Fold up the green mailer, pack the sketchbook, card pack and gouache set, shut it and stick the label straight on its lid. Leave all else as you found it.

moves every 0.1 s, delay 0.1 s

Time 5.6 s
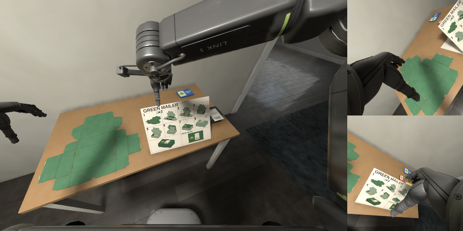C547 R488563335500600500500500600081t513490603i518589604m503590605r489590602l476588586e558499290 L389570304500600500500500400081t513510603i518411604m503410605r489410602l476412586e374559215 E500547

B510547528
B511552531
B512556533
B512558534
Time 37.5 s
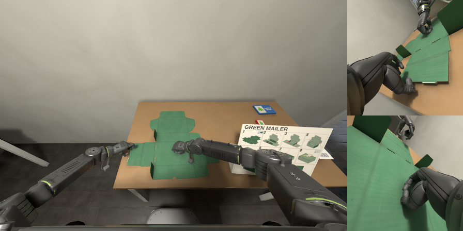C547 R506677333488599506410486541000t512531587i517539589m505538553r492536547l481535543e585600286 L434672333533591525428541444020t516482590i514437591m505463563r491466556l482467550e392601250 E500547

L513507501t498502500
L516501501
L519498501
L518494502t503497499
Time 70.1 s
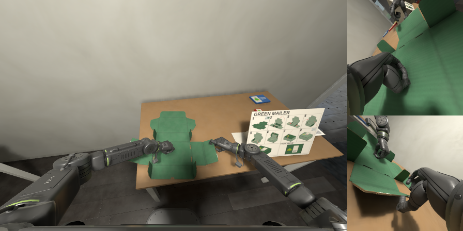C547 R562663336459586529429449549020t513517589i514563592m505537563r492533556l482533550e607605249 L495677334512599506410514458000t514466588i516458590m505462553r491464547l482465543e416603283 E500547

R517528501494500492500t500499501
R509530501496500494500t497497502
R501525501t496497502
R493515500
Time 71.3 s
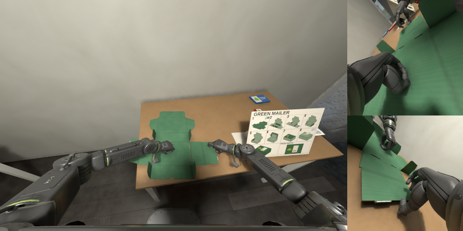C547 R562671337467592523424460552025t508512591i514563592m505537563r492533556l482533550e605606253 L494677334512599506410514458000t514466588i516458590m505462553r491464547l482465543e416603282 E500547

R473457499t510506499
R467455499t511506499
R464456499
R462462499t505503499
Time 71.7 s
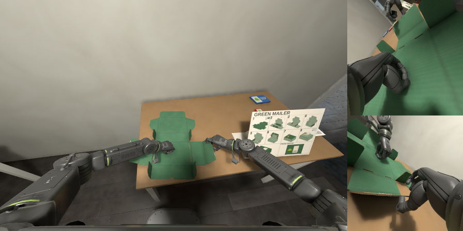C547 R555658337467592523424460552021t515516590i514563592m505537563r492533556l482533550e612599253 L495677333513599506410514458000t514466588i516458590m505462553r491464547l482465543e416603282 E500547

R462470499
R466480500t501501500e502488517
R474487500t499500501
R485493500
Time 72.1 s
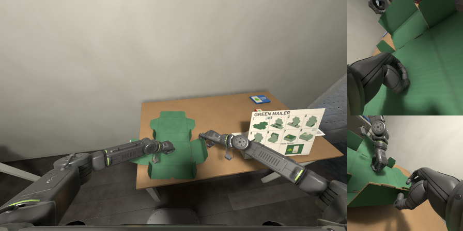C547 R543647336467591523425459552019t519518589i514563592m505537563r492533556l482533550e615593258 L495677333512599506410514458000t514466588i516458590m505462553r491464547l482465543e417603282 E500547

R495498500t498499501
R511505500t497499501
R526512500t496499501
R537520500
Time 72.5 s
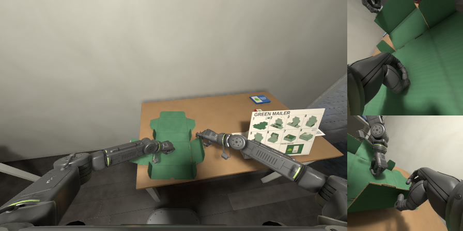C547 R540645336466591523425459552020t517517590i514563592m505537563r492533556l482533550e615592259 L495677333513599506410514458000t514466588i516458590m505462553r491464547l482465543e417603282 E500547

R540524500t497499500
R539526500
R536524500
R531515500
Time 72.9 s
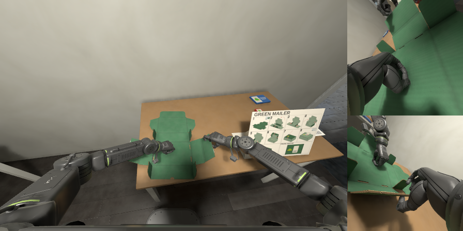C547 R553653336466591523425459552022t513516591i514563592m505537563r492533556l482533550e614596254 L495677333512599506410514458000t514466588i516458590m505462553r491464547l482465543e417603282 E500547

R526505500t501500500
R518498500
R511494500
R504491500
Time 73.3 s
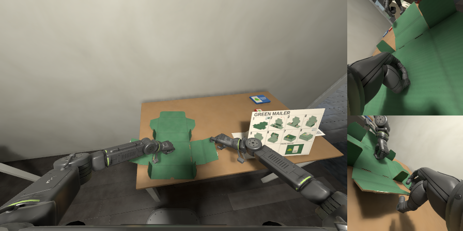C547 R563656336466591523425459551022t513515591i514563592m505537563r492533556l482533550e614597251 L495677333513599506410514458000t514466588i516458590m505462553r491464547l482465543e417603282 E500547

R499486500
R492474501
R486465500e514476504
R488470500e512479504
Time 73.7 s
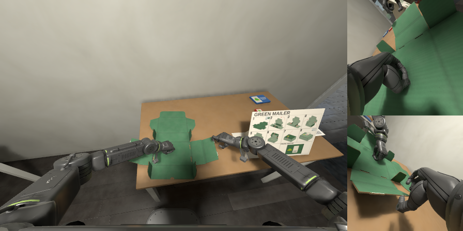C547 R563651336466591523425459552022t513515591i514563592m505537563r492533556l482533550e616594251 L495677333512599506410514458000t514466588i516458590m505462553r491464547l482465543e417603282 E500547

R493483500
hold
R499499500
hold
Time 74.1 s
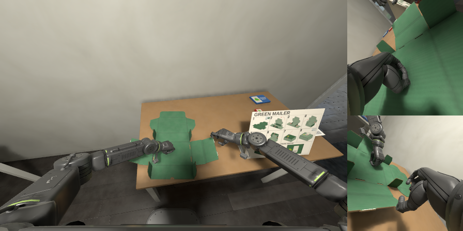C547 R560644336466591523425459552022t513515591i514563592m505537563r492533556l482533550e619589252 L495677333513599506410514458000t514466588i516458590m505462553r491464547l482465543e417603282 E500547

hold
R487502484498496496500
R474504468496491493500
R464504456495488490500
R461505452495486490500
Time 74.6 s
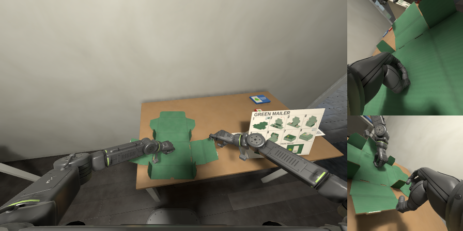C547 R557644332469593520421463549022t513515591i514563592m505537563r492533556l482533550e620587252 L495677333512599506410514458000t514466588i516458590m505462553r491464547l482465543e417603282 E500547

R460505452495486489500
R461506452494486489500
R462509455494488490500
R464513460495490492500
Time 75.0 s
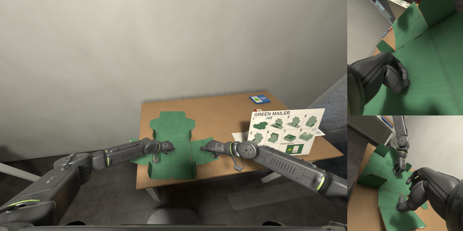C547 R544647315479597511411476538022t513515591i514563592m505537563r492533556l482533550e621584253 L495677333512599506410514458000t514466588i516458590m505462553r491464547l482465543e417603282 E500547

R467524469497493495500
R471533477
R480539486
R489537492
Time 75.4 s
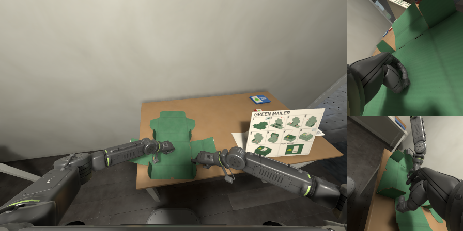C547 R533654303485599505406484530022t513515591i514563592m505537563r492533556l482533550e617591254 L495677333513599506410514458000t514466588i516458590m505462553r491464547l482465543e417603282 E500547

R496526496
R498513499
hold
hold
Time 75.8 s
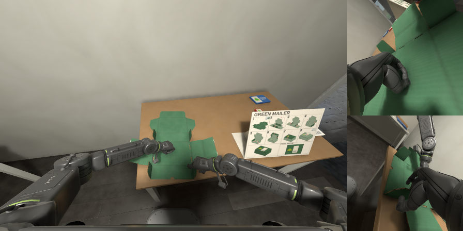C547 R530663302485599505406484530022t513515591i514563592m505537560r492533556l482533550e614596254 L495677334513599506410514458000t514466588i516458590m505462553r491464547l482465543e417603283 E500547

hold
Rt501505500i500495500
hold
Ri500495500
Rt500503500i501495500
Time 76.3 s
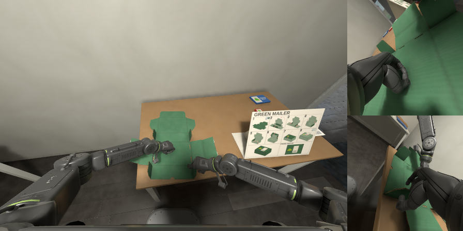C547 R530663302485599505406484530017t514518591i514559592m505536559r492533556l482533550e614596254 L495677334513599506410514458000t514466588i516458590m505462553r491464547l482465543e417603283 E500547

Ri501495500
Rt500502500i501495500
Rt500502500i500495500
Rt500503500i500495500
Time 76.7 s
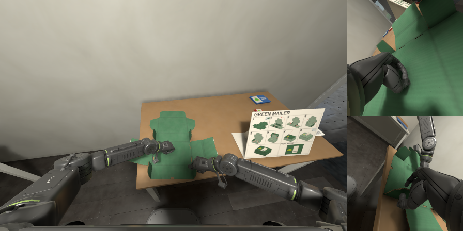C547 R530663302485599505406484530011t514522591i515554592m505536559r492533556l482533550e614596254 L495677334513599506410514458000t514466588i516458590m505462553r491464547l482465543e417603283 E500547

Rt500504500i500495500
Rt501504500i501495500
Rt501504500i501495500
Rt500503500i500495500
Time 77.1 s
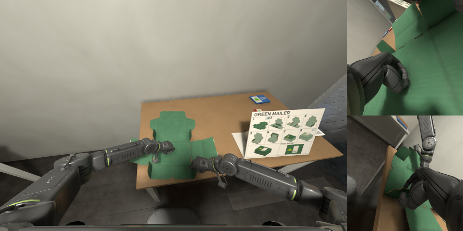C547 R530663302485599505406484530004t514526591i515548592m505536559r492533556l482533550e614596254 L495677334513599506410514458000t514466588i516458590m505462553r491464547l482465543e417603283 E500547

Rt500503499i500495499
Rt500503497i501496497m500500503r500501499
Rt501510493i502490492m500500501r500500498l501500498
Rt502517489i503486488m500500499r500500497
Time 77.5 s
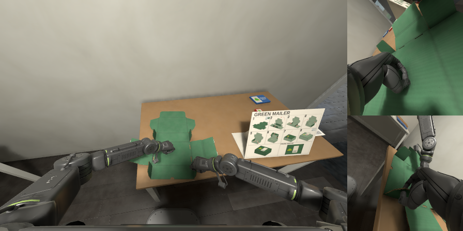C547 R530663302485599505406484530000t514528591i516543591m505536559r492533556l482533550e614596254 L495677334513599506410514458000t514466588i516458590m505462553r491464547l482465543e417603283 E500547

R500502501t503519488i503486489m500500498
R500498506499499499500t503522487i503484488m500500498r500500498l500500498
R499494512499498499500m500500498r500500498
R499491519500497499500m500500498r500500498l500500498
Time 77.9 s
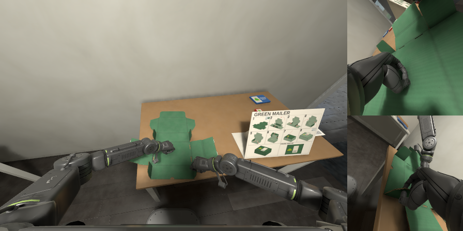C547 R530663302485599504406485529000t514528590i517541590m505537557r492533553l482533547e614596255 L495677334513599506410514458000t514466588i516458590m505462553r491464547l482465543e417603283 E500547

R498491525500497499500i504484486m500500498r500500498l500500498
R499493529500497498500m500500498r500500498
R499495531500497498500
R498499533499497498500i504484486m500501498r500500498l500501498
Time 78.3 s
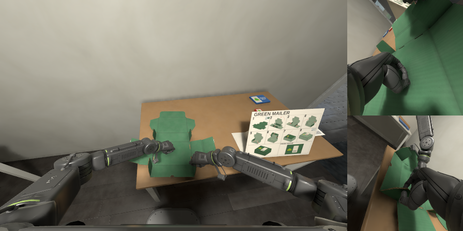C547 R529660308487599503404486525000t513529590i517541590m505537554r492533550l482533545e612596260 L495677334513599506410514458000t514466588i516458590m505462553r491464547l482465543e417603283 E500547

R498503532499496498500
R498506531500496498500
R499509528500497498500
R499512526500497498500r500501499l500501499
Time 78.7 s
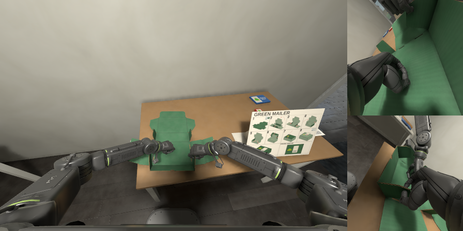C547 R529659318489599502403489521000t513529590i516541590m505538552r492533549l482534543e607597266 L495677334513599506410514458000t514466588i516458590m505462553r491464547l482465543e417603283 E500547

R499513522500497498500
R499513519
R499511513501498499500
R499507508t505520488i504483484r499501500
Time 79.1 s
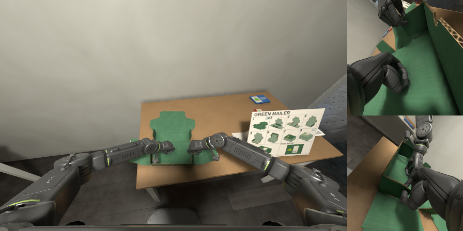C547 R529663325491600501402491517000t513530589i516541591m505538552r492534548l482535542e602600271 L495677334513599506410514458000t514466588i516458590m505462553r491464547l482465543e417603283 E500547

hold
R500501502
hold
Rr500501499
Rt505518490i504484486
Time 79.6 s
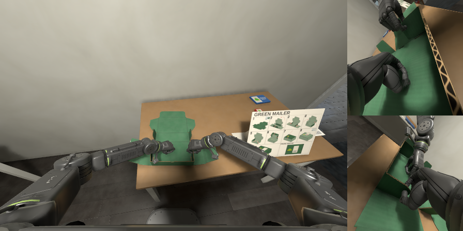C547 R528665327492600501402491516000t513530590i517541591m505538552r491535547l482535542e600600272 L495677334513599506410514458000t514466588i516458590m505462553r491464547l482465543e417603283 E500547

R500499501t502508496i501492494
R500498502t500499500i500500501r500499501
R501487510502502500500i500501500
R502474523505505500500t500498500i500502501
R502468534507506501500t500498500i500503500
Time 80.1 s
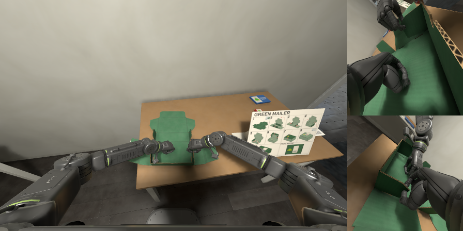C547 R529663329492600503402491517000t513529590i517542591m505538552r492535548l482535542e601600272 L495677333513599506410514458000t514466588i516458590m505462553r491464547l482465543e417603282 E500547

R501473540508507501500t500495500i499509500m500499503r500500502l500499502
R501483546508507502500t500490501i498514500m500498506r500500503l500498504
R501493552508507502500t500486501i497517500m500498506l500499503e482499520
R500499556509507502500i498514500m500499506r500499505l501499504
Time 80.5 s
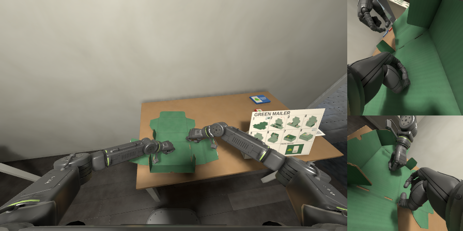C547 R529654343491599512404488524010t513522590i515552591m505536556r492534550l482534545e600598276 L495677333513599506410514458000t514466588i516458590m505462553r491464547l482465543e417603282 E500547

R500502557509507501500t500495500m500500504l501499503
R500506550508507501500t501500500m500501503r500500504l501499503
R500511540507506500500m500501502r500500502
R500520529505504500500l500500501
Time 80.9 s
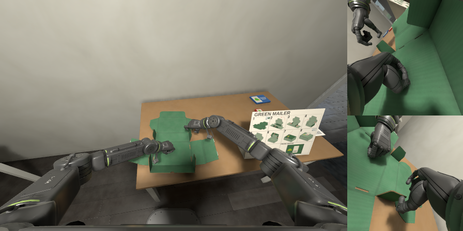C547 R529655362490597521406484530023t513515590i514563591m505536561r492534554l482533549e591598284 L495677333513599506410514458000t514466588i516458590m505462553r491464547l482465543e417603282 E500547

R500527520l500500501
R500524512
hold
R500506502
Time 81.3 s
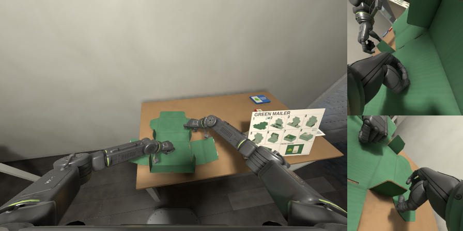C547 R529663368490596525407482532022t514515591i514564591m505537562r492534555l482533550e581601287 L496677333513599506410514458000t514466588i516458590m505462553r491464547l482465543e417603282 E500547

R500502500
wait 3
Rt500501500i500499500
Rt500505500i500495500
hold
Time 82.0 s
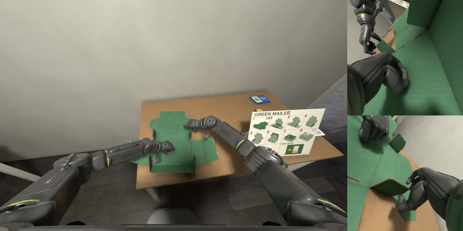C547 R529663369491596525407483532022t514515591i514563591m505537562r492534555l482533550e580601287 L495677333513599506410514458000t514466588i516458590m505462553r491464547l482465543e417603282 E500547

Ri500495500
Rt500502500i500495500
Rt500502500i500495500
Ri500495500
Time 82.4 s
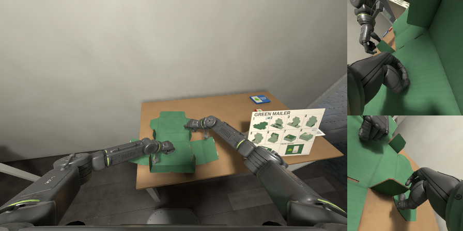C547 R529663369491596525407483532015t514520591i514557591m505537562r492534555l482533550e580601287 L495677333513599506410514458000t514466588i516458590m505462553r491464547l482465543e417603282 E500547

Rt501503500i501495500
Rt501503500i501495500
Rt501504500i501495500
Rt500504500i500495500
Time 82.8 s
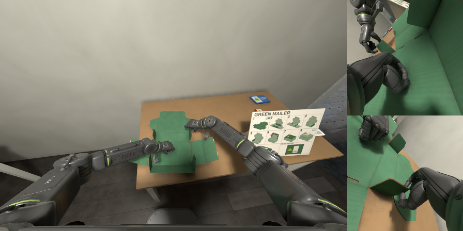C547 R529663369491596525407483532009t515523591i515552592m505537562r492534555l482533550e580601287 L495677333513599506410514458000t514466588i516458590m505462553r491464547l482465543e417603282 E500547

Ri500495500
Rt500503500i501495500
Rt500503500i501495500
Rt500504500
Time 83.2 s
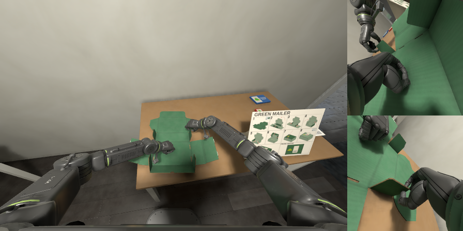C547 R529663369491596525407483532002t515527591i516546592m505537562r492534555l482533550e580601287 L495677333513599506410514458000t514466588i516458590m505462553r491464547l482465543e417603282 E500547

Rt500505500
Rt500501499i500499499
Rt501509495i502491494m500500499r500500499l500500499
Rt502516489i503484487m500500497r500500497l500500498
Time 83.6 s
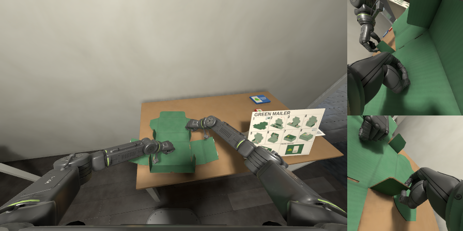C547 R529663369491596525407483532000t515530591i516543592m505537562r492534555l482533550e580601287 L495677333513599506410514458000t514466588i516458590m505462553r491464547l482465543e417603282 E500547

Rt503520486i505481483l501500498
Rm500500497l501500498
R500497494499499500500t504521486i505480483m500500497r500500498l501501498
R501494485498496499500r500500498
R500491478497494498500m500500497r500500498l500500498
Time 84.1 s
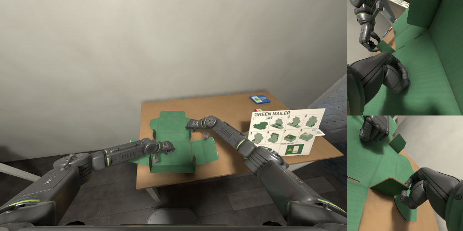C547 R529663368491596525407483531000t514530591i516543592m506537558r492534552l483533547e580601287 L496677333513599506410514458000t514466588i516458590m505462553r491464547l482465543e417603282 E500547

R499491475496492497500t505521485r500500498l500500498
R498493472495491497500
R497495471495491496500m500500498r500501498l500501498
R497497469495491496500e515494495
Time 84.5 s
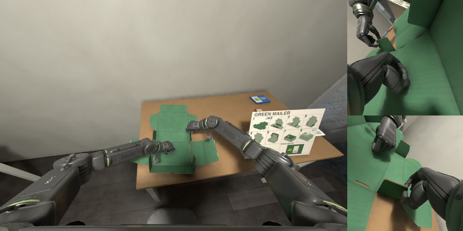C547 R529659360492597521404487523000t511531591i516542592m506537555r492534550l482533545e586600285 L496677333513599506410514458000t514466588i516458590m505462553r491464547l482465543e417603282 E500547

R497501468495490496500
R498506468495490496500m500501498r500501499l500501499
R497510469495490496500
R497514472495491496500
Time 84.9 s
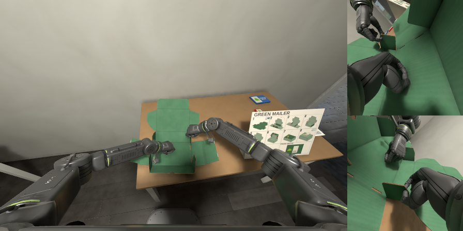C547 R528658350495599516401492513000t511531590i516542592m506538553r492535548l482535543e591598283 L496677333513599506410514458000t514466588i516458590m505462553r491464547l482465543e417603282 E500547

R497517475495491496500
R498518479495492496500t507520487r499501499
R498518484496493496500
R498516488497495497500
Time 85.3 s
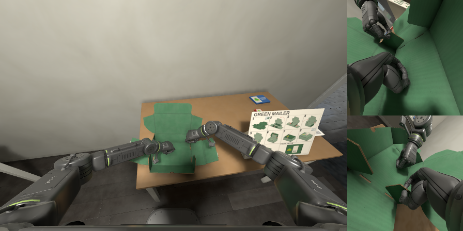C547 R527662342498599511400497504000t514530589i516542592m506538552r492536547l482535543e593599282 L496677334513599506410514458000t514466588i516458590m505462553r491464547l482465543e417603283 E500547

R499514492498496498500
R500513496
R500512499499498499500
R500511500
